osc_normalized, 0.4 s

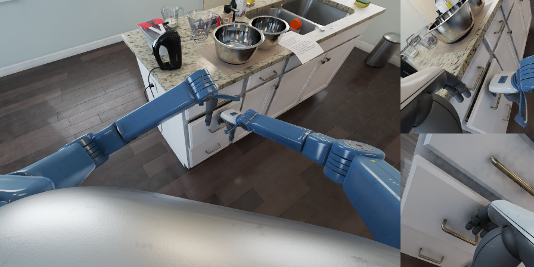R 841 0 161, 6 4 -100, 82 57 7, 112, tips 21 0 177, 30 133 178, 6 133 178, -18 133 173, -39 135 152. L 705 88 450, 0 0 -100, -100 -8 0, 98, tips 21 -7 177, 34 -126 178, 9 -127 178, -14 -57 94, -30 -56 84. Camera 132 15 1076, 58 11 -81, 19 -98 0

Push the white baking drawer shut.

[0.073, 0.069, -0.001, 0.000, 0.000, 0.000, -0.65, 0.000, 0.000, 0.000, 0.000, 0.000, 0.000, 0.000, -0.006, 0.003, 0.000, 0.000, 0.000, 0.000, 0.000, 0.000, -0.001, 0.002, 0.001, 0.000, 0.000, 0.000, -0.45, 0.000, 0.000, 0.000, 0.000, 0.000, 0.000, 0.000, 0.000, 0.000, 0.000, 0.000, 0.000, 0.000, 0.000, 0.000]
